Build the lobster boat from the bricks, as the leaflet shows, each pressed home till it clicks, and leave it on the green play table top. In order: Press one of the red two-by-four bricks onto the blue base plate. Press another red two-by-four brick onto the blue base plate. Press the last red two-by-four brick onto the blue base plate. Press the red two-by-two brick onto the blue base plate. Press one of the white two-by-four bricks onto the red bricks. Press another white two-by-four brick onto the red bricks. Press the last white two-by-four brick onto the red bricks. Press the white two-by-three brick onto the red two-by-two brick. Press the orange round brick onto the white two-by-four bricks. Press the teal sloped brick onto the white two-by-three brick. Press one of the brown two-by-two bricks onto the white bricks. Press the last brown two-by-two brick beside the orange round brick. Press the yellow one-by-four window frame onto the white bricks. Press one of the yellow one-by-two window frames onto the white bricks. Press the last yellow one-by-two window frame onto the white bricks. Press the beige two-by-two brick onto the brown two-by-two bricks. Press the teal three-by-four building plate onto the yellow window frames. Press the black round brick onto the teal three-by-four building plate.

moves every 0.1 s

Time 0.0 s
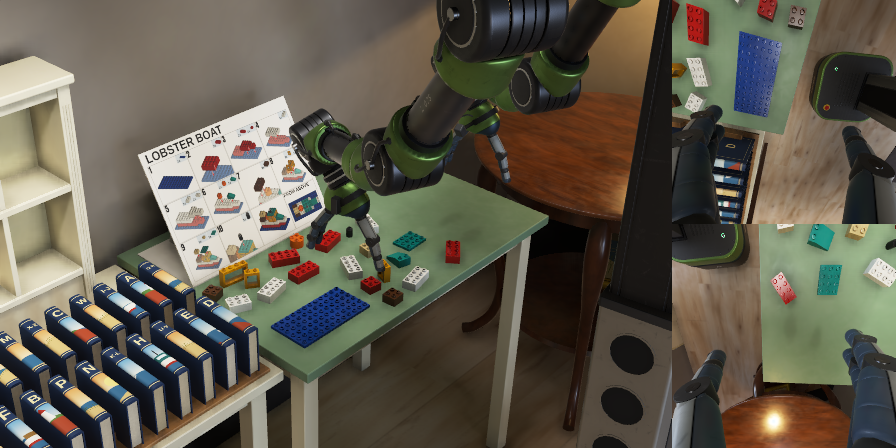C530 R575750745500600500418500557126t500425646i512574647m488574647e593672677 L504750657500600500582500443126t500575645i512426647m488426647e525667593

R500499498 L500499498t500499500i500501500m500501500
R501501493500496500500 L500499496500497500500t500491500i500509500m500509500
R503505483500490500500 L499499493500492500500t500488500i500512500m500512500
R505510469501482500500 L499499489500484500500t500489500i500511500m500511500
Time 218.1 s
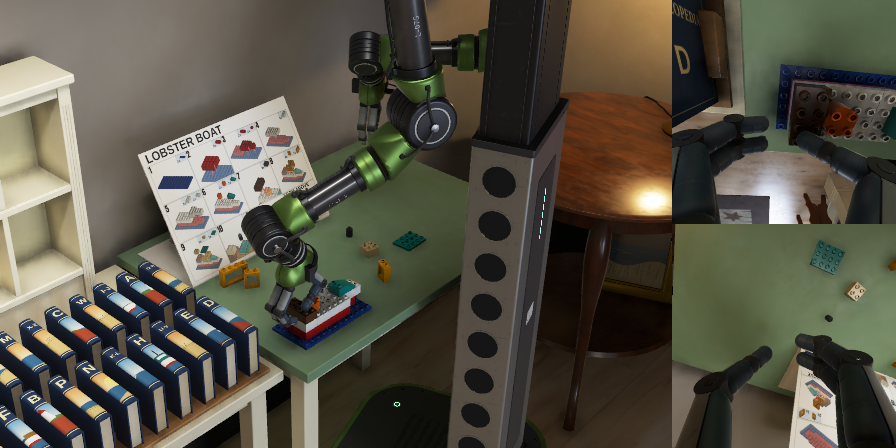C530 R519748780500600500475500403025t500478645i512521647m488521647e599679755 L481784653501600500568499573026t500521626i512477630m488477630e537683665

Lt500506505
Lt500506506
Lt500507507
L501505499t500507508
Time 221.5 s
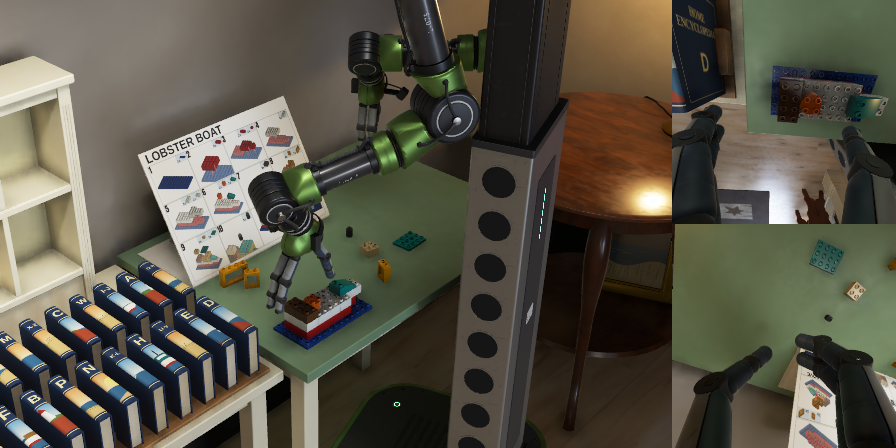C530 R519748779500600500475500403025t500478645i512521647m488521647e599679755 L484770656501600500568500573126t500575646i512426647m488425647e547680667

L497501503500504500500t500488500i500512500m500513500
L494502507501508500500
L489503512501514500500t500490499i500510499m500510499
L486504516501518500500t500490499i500510499m500510499
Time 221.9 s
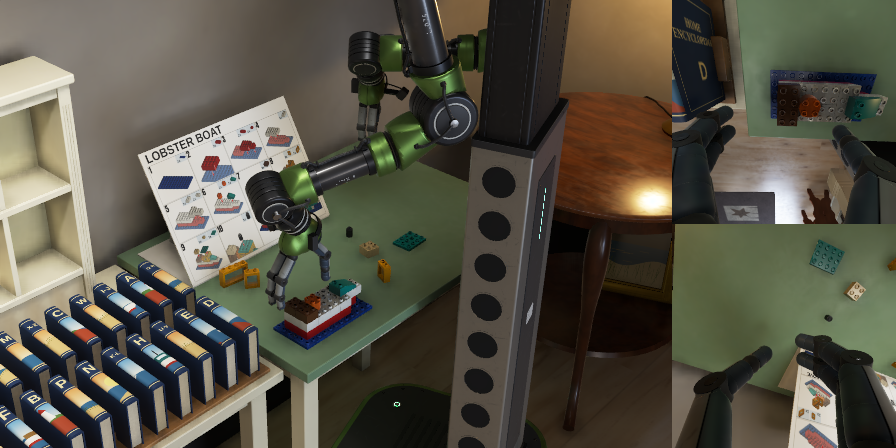C530 R519748779500600500475500403025t500478645i512521647m488521647e599679755 L483770658501600500573500568107t500563646i512438647m488439647e546681665

L483504519501521500500t500489500i500511500m500511500
L483505520501522500500t500488500i500512500m500512500
L481505521501523500500t500488500i500512500m500512500
L482505522501523501500t500489500i500512500m500512500
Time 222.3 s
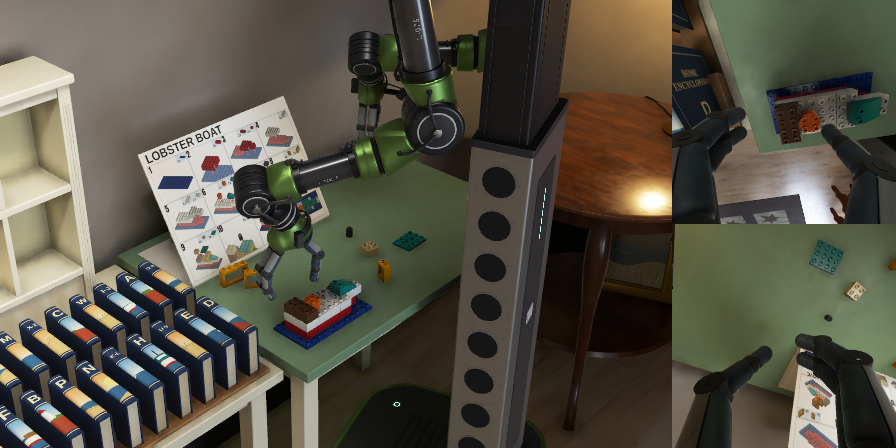C530 R519748779500600500475500403025t500478645i512521647m488521647e599679755 L477772664501600500587499550079t500549646i512452647m488453647e541683659

L481505523501523501500t500488500i500512500m500512500
L482505523501523501500t500488500i500512500m500512500
L482505523500523501500t500488500i500512500m500512500
L481505523500522502500t500488500i500512500m500512500
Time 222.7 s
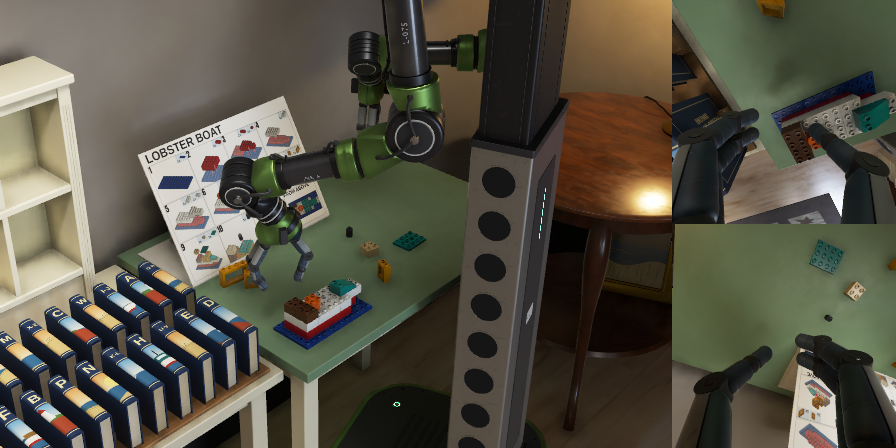C530 R519748779500600500475500403025t500478645i512521647m488521647e599679755 L471774671500600501596500527051t500535646i512466647m488467647e533684656

L482505523501522502500t500488500i500512500m500512500
L482505523501523502500i500508500m500508500
L482505524501523501500t500496499i500503499m500503499
L482504524500523501500t500497500i500503500m500503500
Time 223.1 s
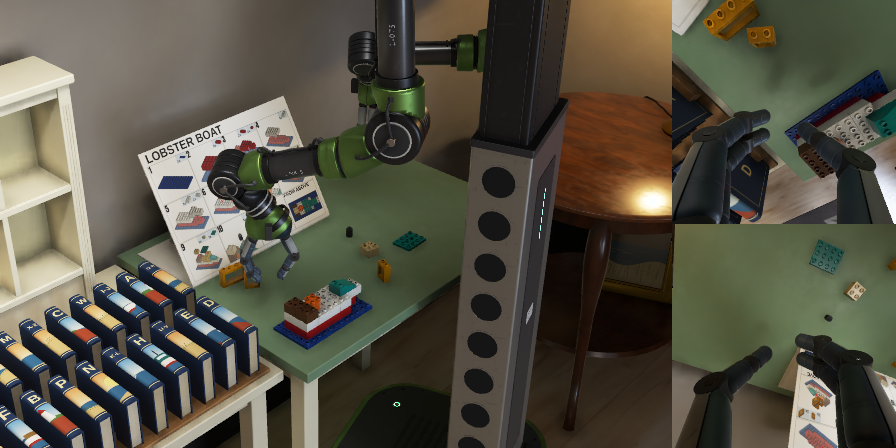C530 R519748779500600500475500403025t500478645i512521647m488521647e599679755 L465775678498600501600502503029t500523646i512477647m488478647e525685656

L482504524500523501500t500498500i500502500m500502500
L482503524500523501500t500495498i500504499m500504499
L482503523500523501500t500499500i500501500m500501500
L483502524500523500500t500497499i500502499m500502499
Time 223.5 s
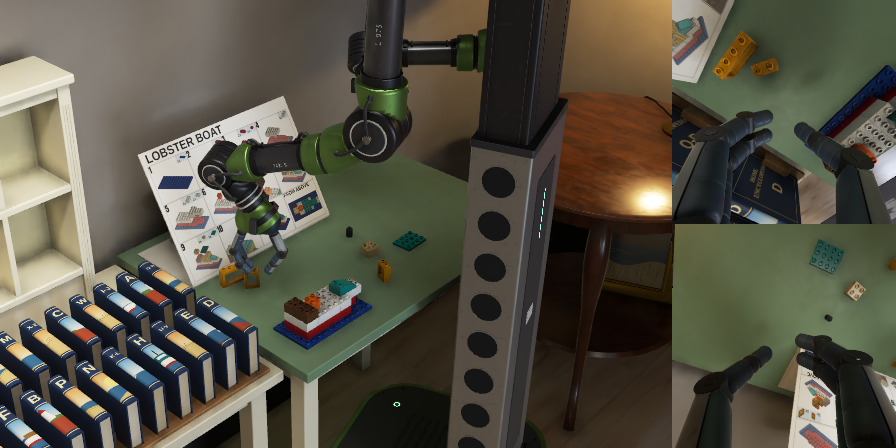C530 R519748779500600500475500403025t500478645i512521647m488521647e599679755 L460777685498600502598503479023t500520644i512480646m488480646e517685658

L483501524499523500500t500500501i500501501m500501501
L483501524499523500500t500499500i500501500m500501500
L483500523499523500500t500501501i500501501
L483500523499522499500
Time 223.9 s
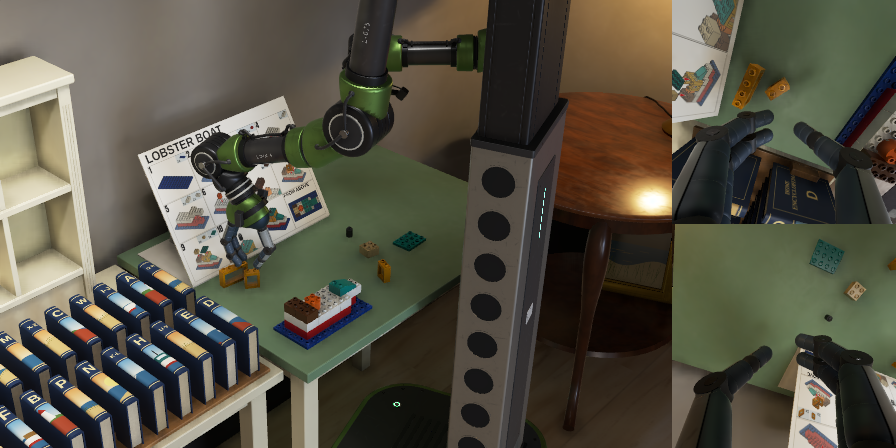C530 R519748779500600500475500403025t500478645i512521647m488521647e599679755 L454777693498600501590502455022t500519645i512481646m488481646e508685663

L483500523499522499500
L484500523499522499500
L485501521499522499500
L486504520500521499500
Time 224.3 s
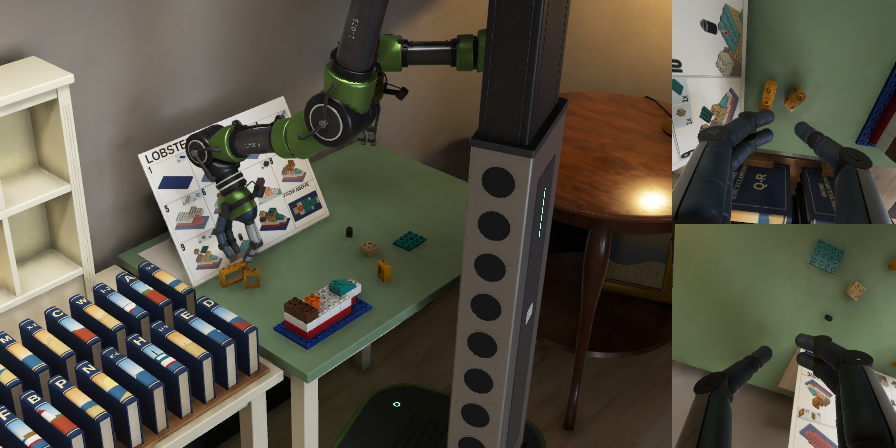C530 R518748779500600500475500403025t500478645i512521647m488521647e599679755 L449778700499600500577501436022t500520646i512481647m488481646e500683669

L489509516500517500500
L492513512500513500500
L495512507500508500500
hold
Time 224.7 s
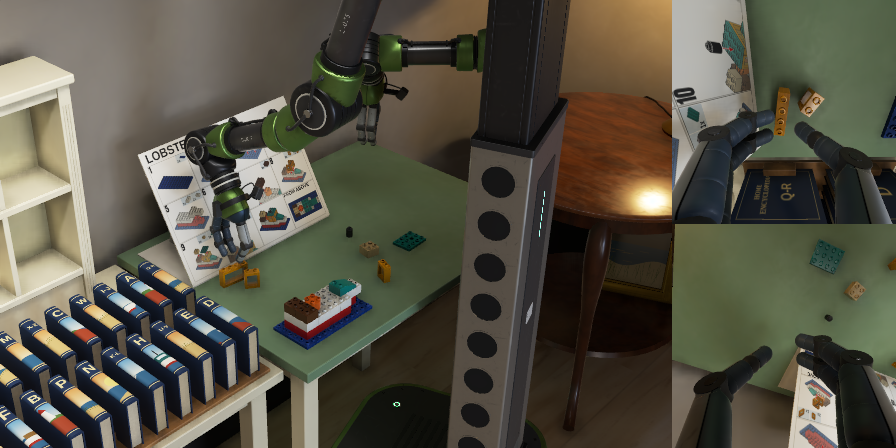C530 R519748779500600500475500403025t500478645i512521647m488521647e599679755 L446781704500600500565500424022t500520646i512481647m488481646e494681674

hold
hold
L501500499
hold
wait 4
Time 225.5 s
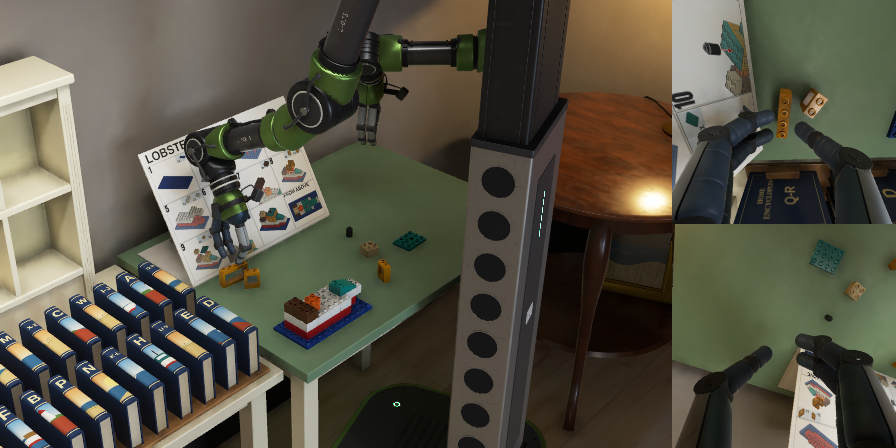C530 R519748779500600500475500403025t500478645i512521647m488521647e599679755 L445782704500600500564500423022t500520646i512481647m488481646e494681675

hold
L501499499
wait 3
L500506499
L499512499
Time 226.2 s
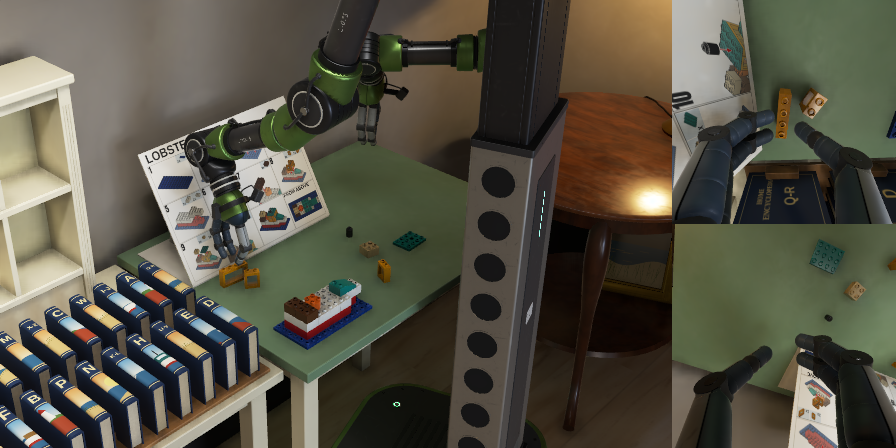C530 R519748779500600500475500403025t500478645i512521647m488521647e599679755 L445782704500600500564500423022t500520646i512481647m488481646e494681675

L499517500
L499517500
L500514500
L501510499
